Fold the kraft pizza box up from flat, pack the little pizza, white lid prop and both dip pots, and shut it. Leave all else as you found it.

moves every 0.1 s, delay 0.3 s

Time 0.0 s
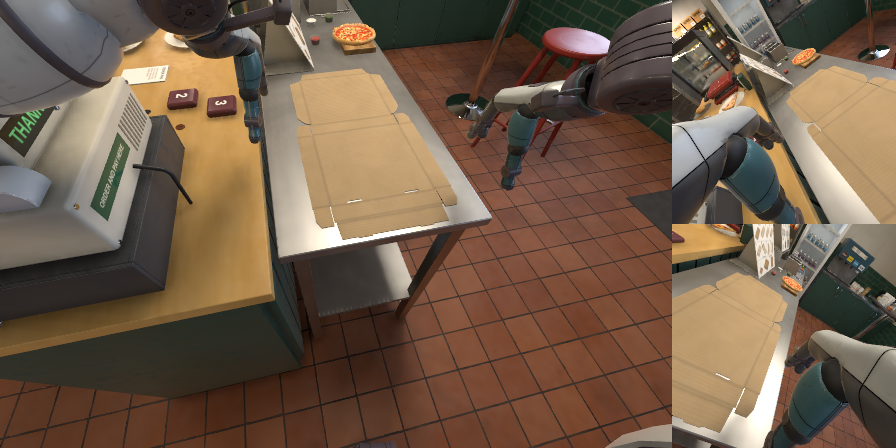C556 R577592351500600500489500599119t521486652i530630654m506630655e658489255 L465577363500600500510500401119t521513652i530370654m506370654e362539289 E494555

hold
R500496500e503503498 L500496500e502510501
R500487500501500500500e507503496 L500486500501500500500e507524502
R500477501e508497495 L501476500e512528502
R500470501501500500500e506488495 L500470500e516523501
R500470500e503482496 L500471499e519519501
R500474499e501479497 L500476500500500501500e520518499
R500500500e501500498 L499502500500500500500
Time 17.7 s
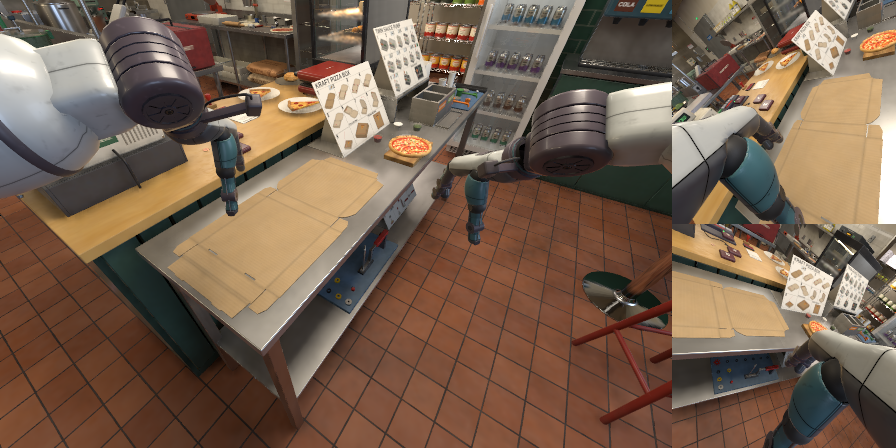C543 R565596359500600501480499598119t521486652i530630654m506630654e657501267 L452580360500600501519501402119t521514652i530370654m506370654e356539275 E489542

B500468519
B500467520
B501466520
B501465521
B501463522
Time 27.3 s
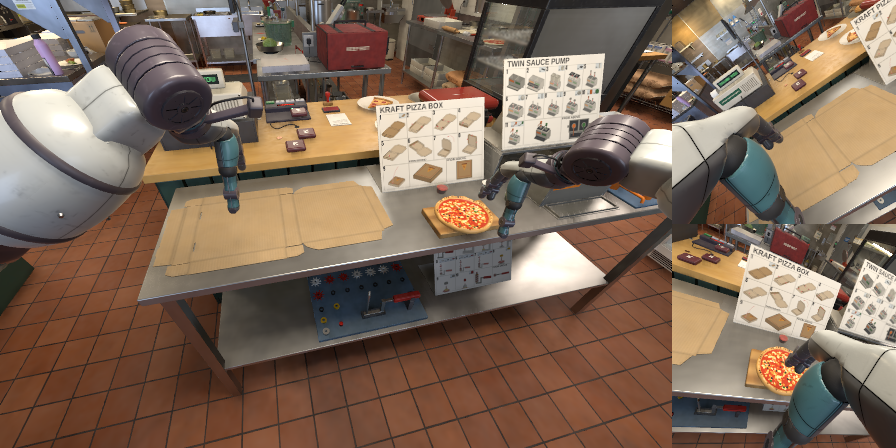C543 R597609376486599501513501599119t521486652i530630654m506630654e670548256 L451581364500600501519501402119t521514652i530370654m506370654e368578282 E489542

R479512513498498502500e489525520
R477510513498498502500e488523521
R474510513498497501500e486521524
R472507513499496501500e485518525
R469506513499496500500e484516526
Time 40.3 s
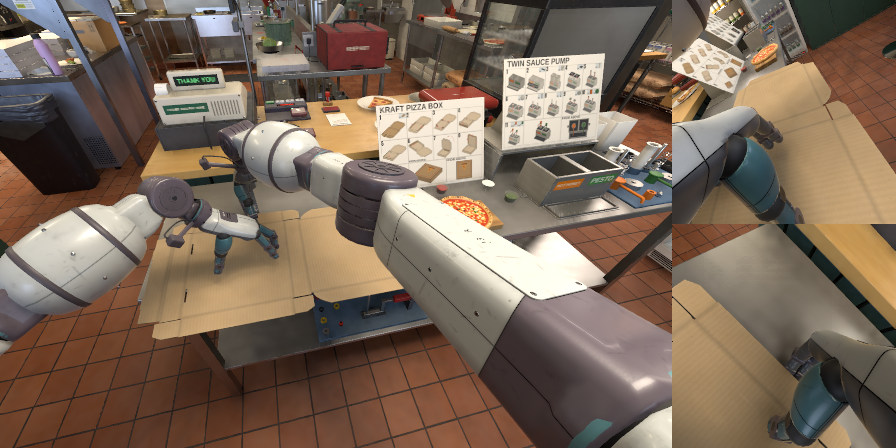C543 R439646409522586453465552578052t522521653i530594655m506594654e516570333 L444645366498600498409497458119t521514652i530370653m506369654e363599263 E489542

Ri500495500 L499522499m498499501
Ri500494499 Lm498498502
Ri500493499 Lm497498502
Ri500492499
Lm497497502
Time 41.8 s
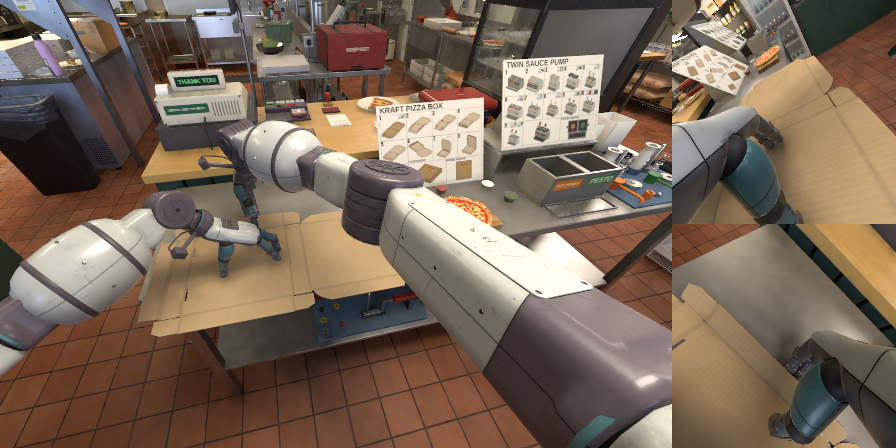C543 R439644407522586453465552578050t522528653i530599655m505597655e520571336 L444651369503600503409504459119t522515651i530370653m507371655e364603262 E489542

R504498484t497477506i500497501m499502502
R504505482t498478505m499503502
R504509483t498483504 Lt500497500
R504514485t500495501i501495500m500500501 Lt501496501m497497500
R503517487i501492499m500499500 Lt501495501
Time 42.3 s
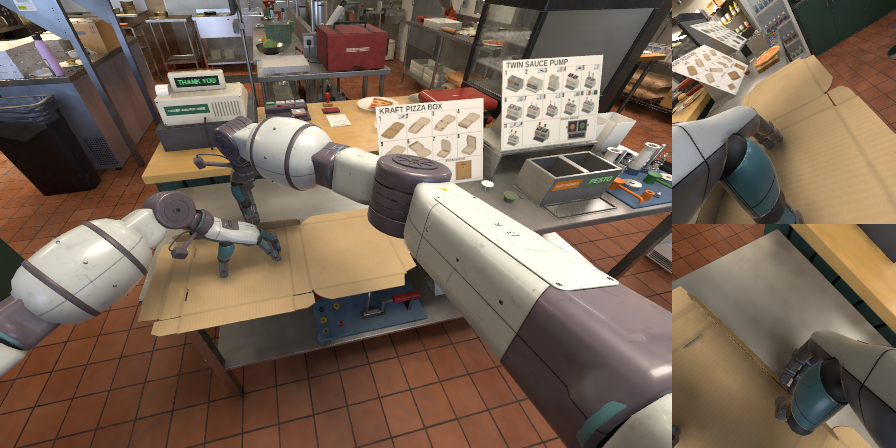C543 R440639401521586454465550579022t523544650i530589654m506585653e531570339 L443651369503600503409504459119t522514651i530370653m505369655e364603262 E489542

R502521487t500502500i501493499m500498500 Lt501494501
R502527487
R502528487t500501500i501494500 Lm498498500
Ri502496500 Lm498499500
R503515489494498497500t500495500i502497501m500505500 Lm498500500
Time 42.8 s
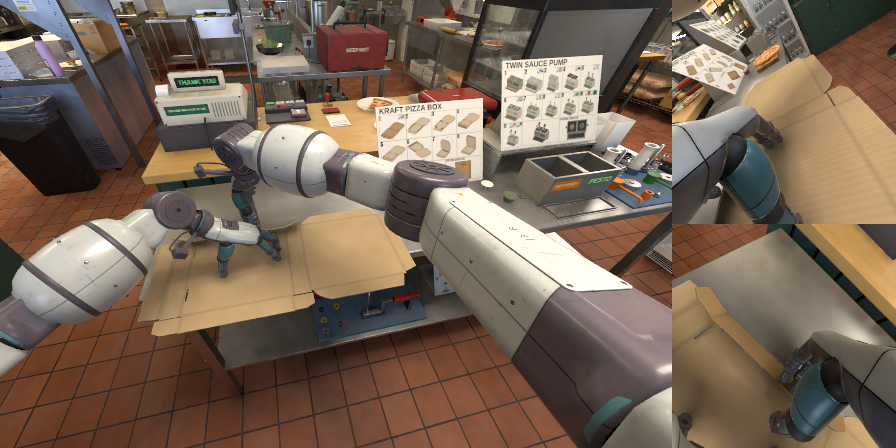C543 R441641396519588456465548580043t521528653i529595655m505588655e538574339 L443652369503600502409503459119t521514651i530370653m505368655e364603263 E489542

R503497490495497497500i502496501e502495503 Lm499501501
R504476495497496498500 Lm499501502
R506457504501496500500t500499500i503489500 Lm499502502
R511452521505496503500
R517464537507496504500i500499500 Lm498503502
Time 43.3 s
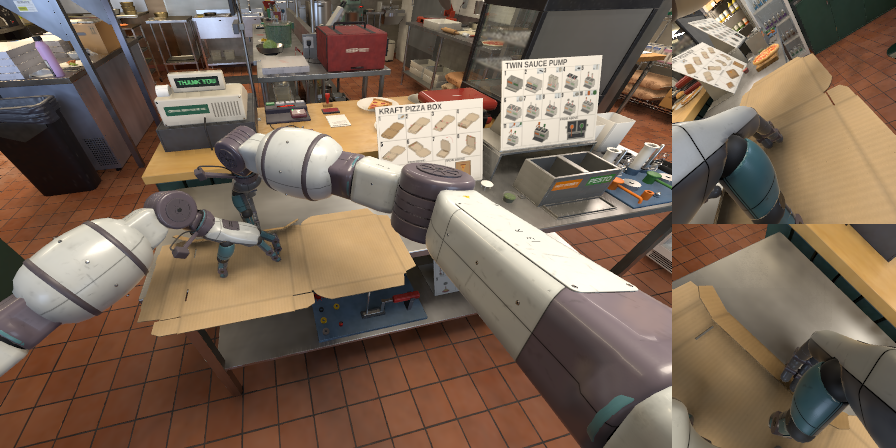C543 R441641394518589458464546581049t521526653i528599655m505591655e541574340 L443651369502600502409502459119t521514651i530370653m505367653e364603263 E489542

R522485549507496505500i499502500e515488503 Lm499504503
R524500554508496505500e514495501 Lm499504503
R525513554509496505500e515504499 Lm499505503
R524522552510496506500e514511498
R524534544510496506500 Lm498505502
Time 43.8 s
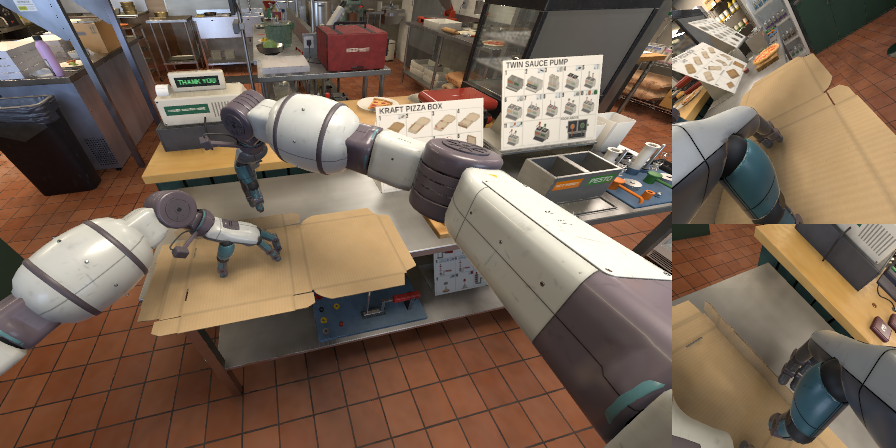C543 R448622405516593468456535583046t521524653i530590655m505592655e549565342 L443651369502600502409502459119t521514651i530370653m505367654e364603263 E489542

R520544532510496505500 Lm499506502
R514549518507497504500
R508548506
R505535495t500499500i500501500m500501500 Lm499506502
R505520484e521509496
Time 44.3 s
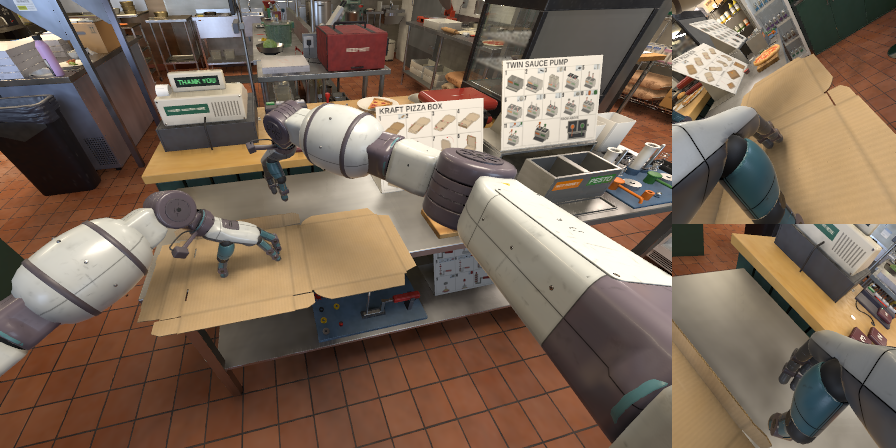C543 R459633428509598485448518584046t521525653i530591655m505592655e555571341 L443651369502600502409503459119t522514651i530370653m506368654e364603263 E489542

R507507479e527503498
R508503476e527502498 Lm498507502
R504504476500500500500t500499500i500499500m500499500e522503497
R498503476 Lt500494501
R491502478t501500500m500498500
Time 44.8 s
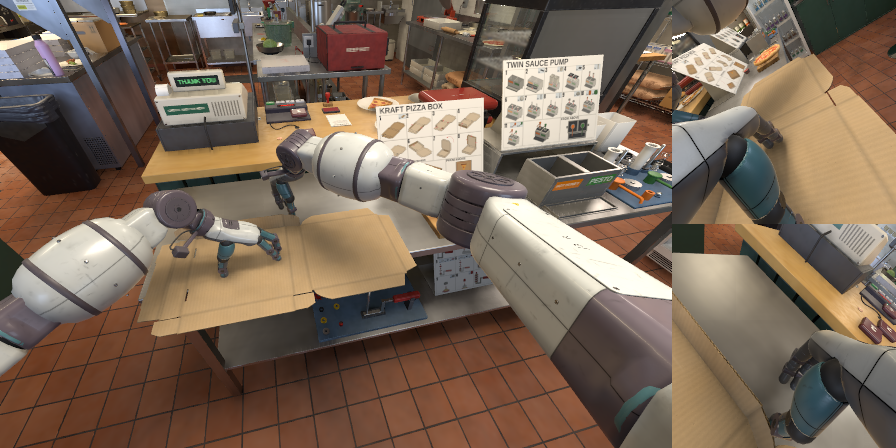C543 R463646424508599488447514584047t521525653i530592655m505593655e563578339 L444651369502600502409503459119t522514651i530370653m506368654e365603263 E489542

R484503480
R482503486i500499500 Lm499507502
R482503492t501506499i500496499m500498499 Lt500495501
R484502496t501515498i500490498m501496499 Lm499508502
R487502499t502526494i500483496m501492498
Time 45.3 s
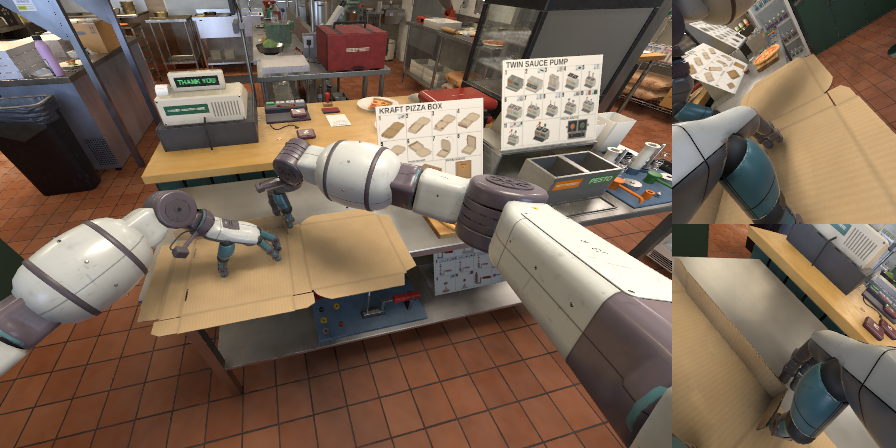C543 R461646412507599489447513584046t521525653i530591655m505591655e570580338 L443651369502600502409503459119t522513651i530370653m505369654e364603263 E489542

R490502500t503531490i500477494m501490497
R491502500t502522492i500480494 Lt499494501
R491501500t501514495i500479493m500491498
R491500500t501511497m500493499
R491500500t501512497i500480494m500494500
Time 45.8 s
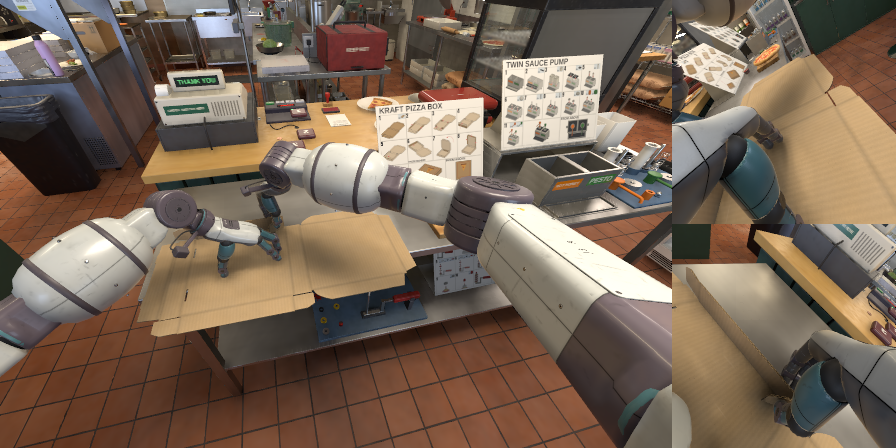C543 R454646408508599489447514584013t523548648i529580653m506583652e565580338 L444651369502600502409503459119t522514651i530370653m506369654e365603262 E489542

R492501500t502515495i500479493m500495500
R493502501t502517494i500478493m500495500
R493502501t502518493i500478492m500495499e496497501 Lt497495501
R493502501t502517494i500479492 Lm499505503
Rt502514496i500483494m500499500 Lt496495501
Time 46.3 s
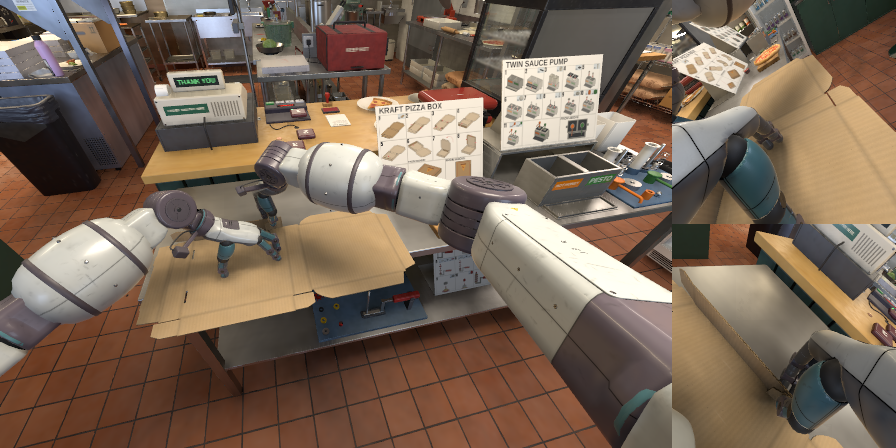C543 R452646409508599489448514584004t522550649i529575653m507572651e562580338 L443651369502600502409503458119t523513651i530370653m506371654e364603262 E489542

Rt501507498i500492497 Lm499504503
Rt500500499i500501500m500501500 Lm499503502
Rt500500499 Lt496494501
Rt501500500m500501500 Lt495494501m500502502
Rt501500500i500500499m500501500 Lt495495501
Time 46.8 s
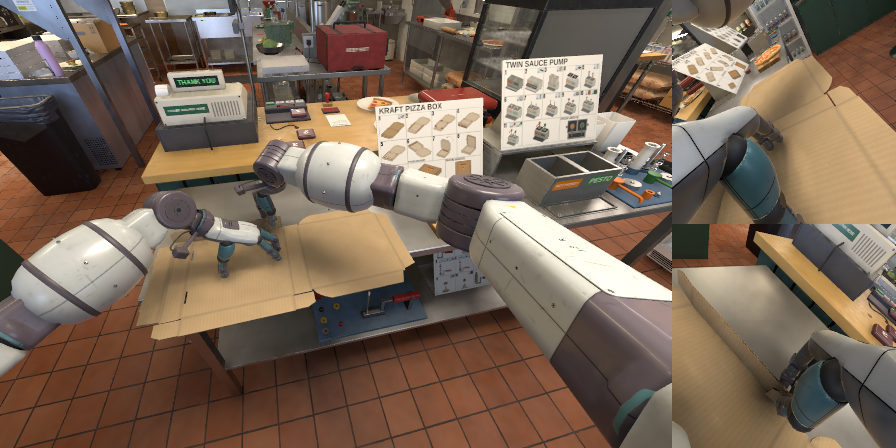C543 R451646409508599489448514584002t521549650i529575654m506570651e561579339 L444651369503600502409503458119t523514651i530370653m505372655e364603262 E489542

Rt501499500m500502500
Rt500494500i500504500m500506500 Lm499502501
Rt500489502i501506501m500508502
Rt500486503i501506501m500508503 Lt495495501
Rt500488503i501505501m500506503 Lm499501501
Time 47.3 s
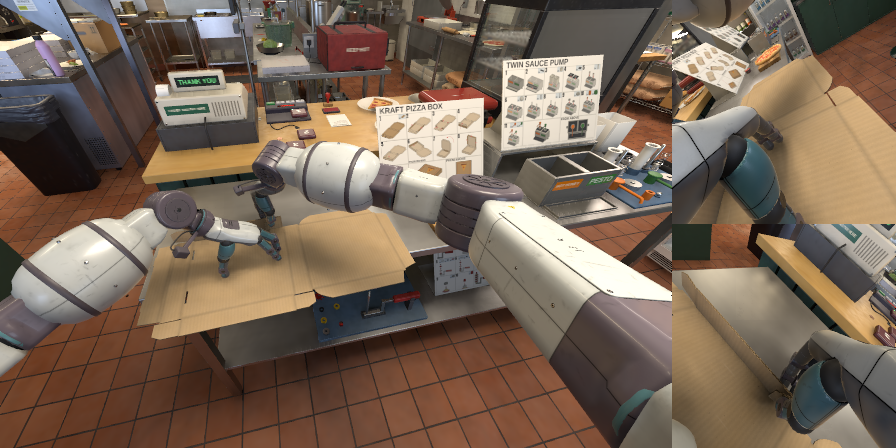C543 R451646409508599489447514584007t521547650i529578654m506572651e561580339 L444651369502600502409503458119t523512651i530370653m506371655e364603262 E489542

R499498502i501506500m499506501 Lt495495500
R499489502i500503500 Lt494495500m500501501
R500477503m500504500
R500468503t500498500i500501500m500504501 Lm500501502
R500472503 L499518500498501502500
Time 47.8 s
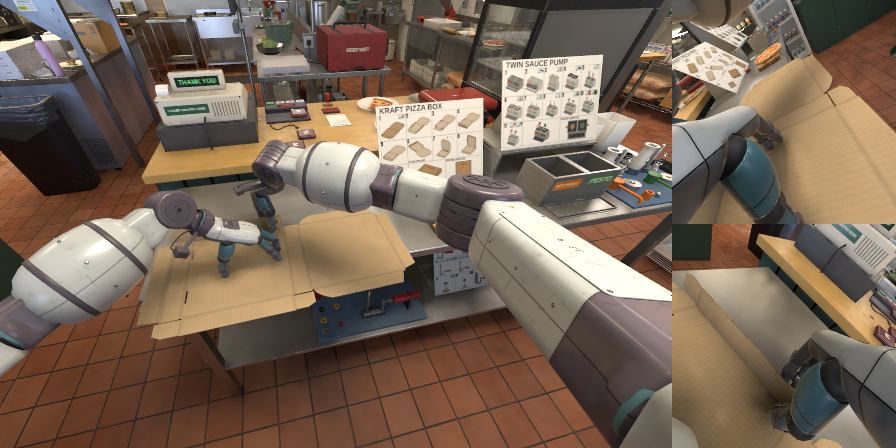C543 R450646409508599489447514584031t521532653i530586655m506581654e561579339 L444651369502600502410503458119t522512651i530370653m506371655e364603263 E489542

R499486502i500499500m500502500
Lt495496501
hold
Lm499500501
hold
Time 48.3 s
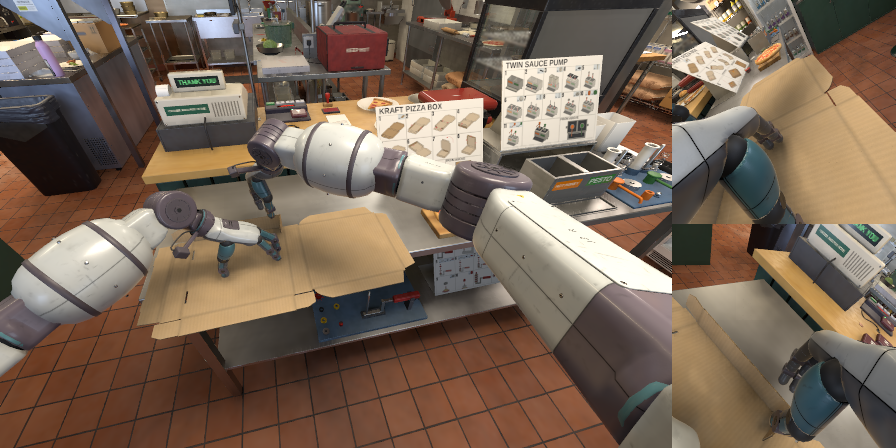C543 R450633409507599489447513584039t521529653i530590655m506588655e562574340 L443651370502600502410503457119t521512651i530370653m506370655e364603263 E489542

hold
L499518500
R499505505 Lm499499501
Re499497501
hold
R499503503
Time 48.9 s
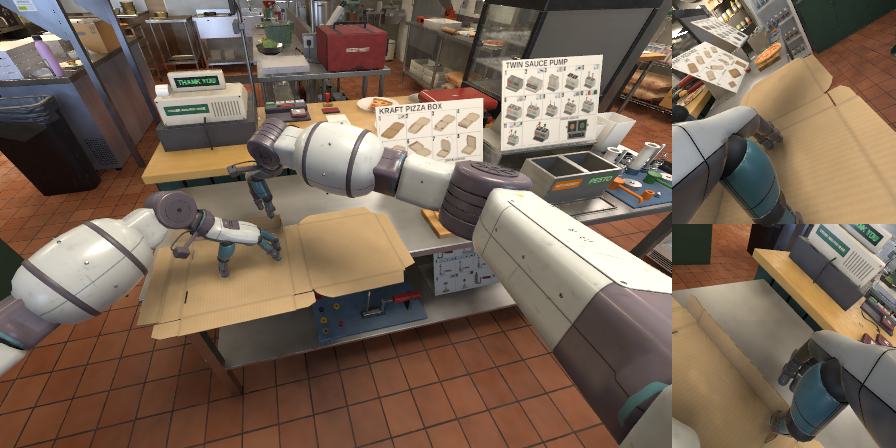C543 R450633409508599489447514584039t521528653i530588655m506588654e562574340 L444651370502600502410503457119t521512651i530370653m506371655e364603263 E489542

hold
R499503503 Lm499498501
hold
Lt496496500
hold
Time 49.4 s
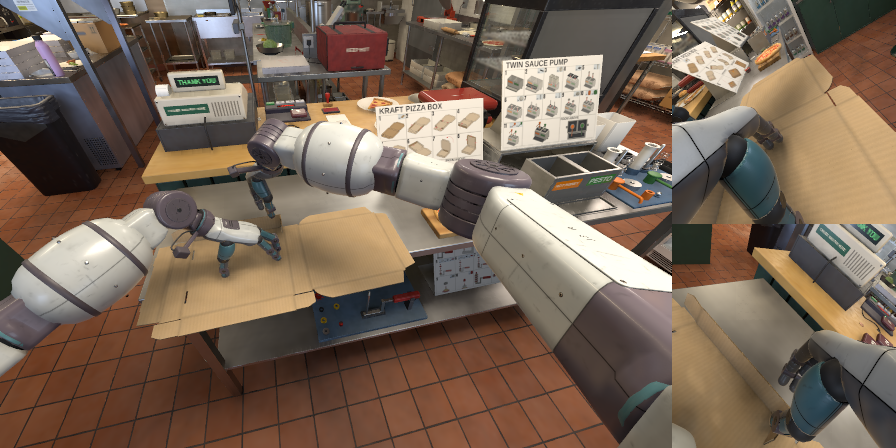C543 R450633409508599489447514584039t521528653i530588655m506588654e562574340 L444651369502600502410503457119t521512652i530370653m506371654e364603263 E489542

hold
hold
Lm498498501
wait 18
Lm499497501
hold
hold
hold
hold
hold
hold
hold
hold
Lm498497501
hold
hold
Lt496496501
hold
hold
Lm499496501
hold
Lt497497500
hold
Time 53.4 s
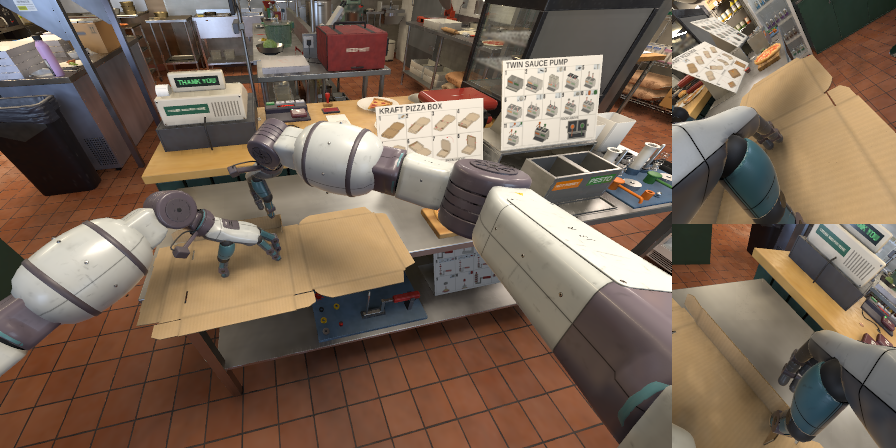C543 R450633409508599489447514584039t521528653i530588655m506588654e562574341 L443651369502600502409503458119t522511652i530370653m506370655e364603263 E489542

Lm498496501
hold
L500518500
hold
hold
Lm498496500
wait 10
Lm499495500
hold
hold
hold
hold
hold
hold
hold
hold
Lm498496501
hold
R500502505t501498500i500502500m500502500 L500515500
R500496514499500500500t501494500i500505500m500505500 L500506500
R504491524498501499500t500494500i500506500m500506500 L502493499
R515489529495502497500t500495500 L509474498498500503500
R529492526492502496500 L520459494498500504500t502503501m501500500
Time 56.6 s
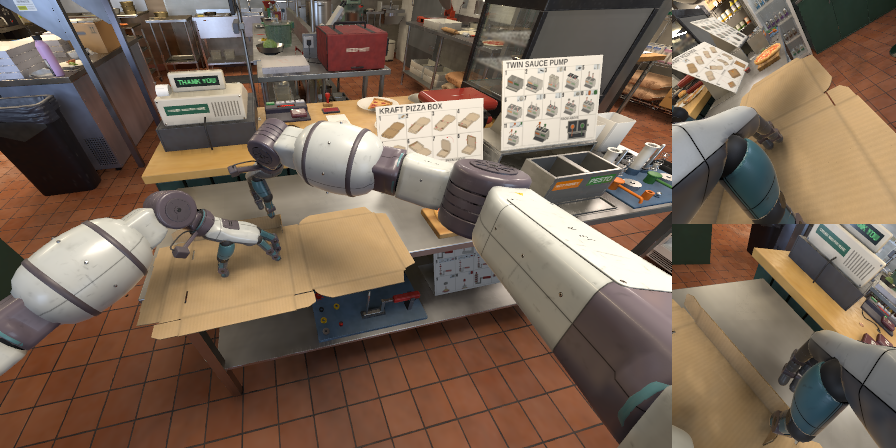C543 R450633410508599489447514584040t521528653i530588655m506588654e562574340 L443651369502600502409502458119t522511651i530370653m506370654e364603263 E489542

R539495520491503495500 L538461486497499505500t502505500m502503499e505484519
R543501515491503495500 L554473480496498505500t502504500e512490524
R543505513491503494500 L563484478496498506500m501502499
R543508514491503494500 L564491479497498506500t501501500m500501500
R541510513491503494500e501495501 L565496479497498506500
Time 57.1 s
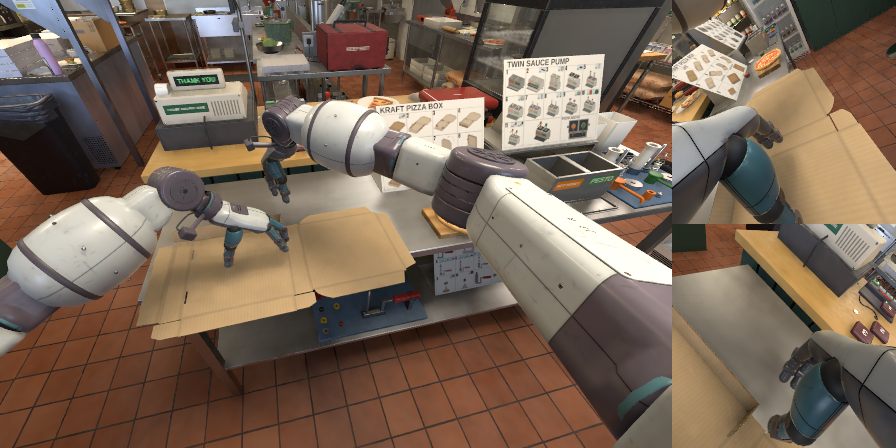C543 R462629421512597477451526583052t521522653i530594655m506594654e559569341 L454637365497600499410496457119t520513652i530370653m506368655e365598267 E489542

R540512511491503494500e499495501 L564500478497497505500
R537516508491503494500 L563506478497498505500
R532522505492502495500 L558513480497498505500
R523527502494502496500 L546523485497499504500
R515528501496501497500 L529529491498499502500
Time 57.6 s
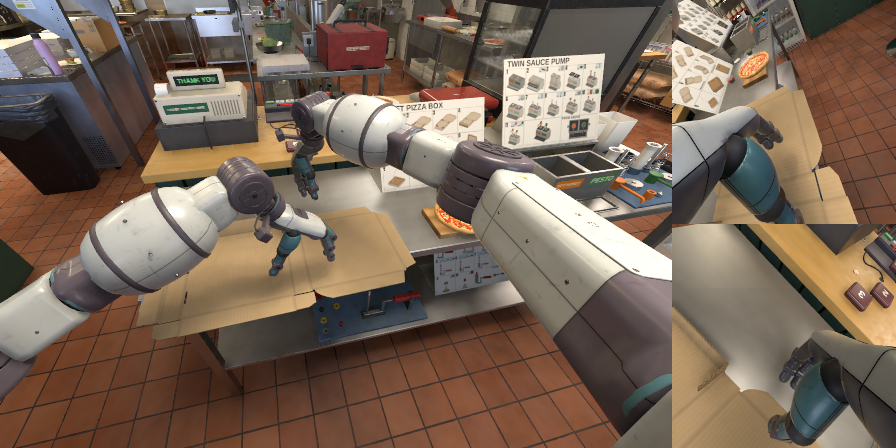C543 R484632425520590461458543580052t521522653i530594655m506594654e560566341 L485633353486599493413485453119t521514652i530370653m506370654e378598281 E489542

R506526499 L514531495
R502521497 L504526497
R500511497 L500517499
L500511499
L501508500
